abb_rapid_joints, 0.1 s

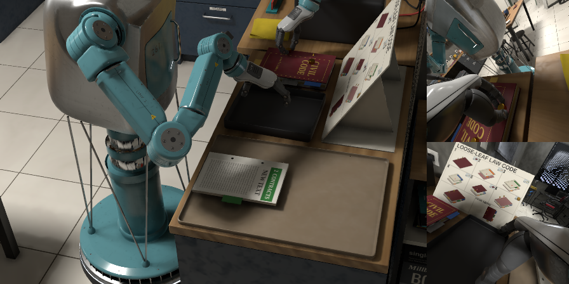R joints 56 25 -61 129 24 -96 84, 443 -20 103, 1 33 -94, 100 -4 0, 96, tips 15 -12 123, 21 106 124, 4 106 125. L joints 88 60 -95 84 121 -87 -111, 430 329 45, 0 0 -100, 65 76 0, 14, tips 16 -33 124, 24 -62 125, 6 -62 125. Torso joints 255. Base. Camera 806 -1446 1143, -27 73 -63, 95 30 -5
T_ROB_R: MoveAbsJ [56.0,25.2,-61.5,129.2,24.0,-95.8,83.9], vmax, fine, tool0;
T_ROB_R: g_MoveTo 96.0;
T_ROB_R: Set_thumb [15.0,-12.0,123.1];
T_ROB_R: Set_index [21.2,105.6,124.2];
T_ROB_R: Set_middle [4.0,106.3,125.3];
T_ROB_L: MoveAbsJ [88.4,59.6,-94.8,83.6,121.4,-87.0,-111.3], vmax, fine, tool0;
T_ROB_L: g_MoveTo 14.2;
T_ROB_L: Set_thumb [15.6,-32.5,124.0];
T_ROB_L: Set_index [23.8,-61.6,124.8];
T_ROB_L: Set_middle [5.9,-61.8,124.7];
Set_torso [254.9];
Set_base [0.0,0.0,0.0];

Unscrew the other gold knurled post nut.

T_ROB_R: MoveAbsJ [56.0,25.3,-61.4,129.2,24.1,-95.8,83.9], vmax, fine, tool0;
T_ROB_L: MoveAbsJ [90.0,51.8,-96.2,80.5,114.5,-99.7,-130.6], vmax, fine, tool0;
T_ROB_L: g_MoveTo 13.0;
T_ROB_L: Set_thumb [14.9,-34.1,123.4];
T_ROB_L: Set_index [23.8,-61.7,124.8];
T_ROB_L: Set_middle [6.0,-61.1,124.6];
Set_base [-0.1,0.1,0.0];
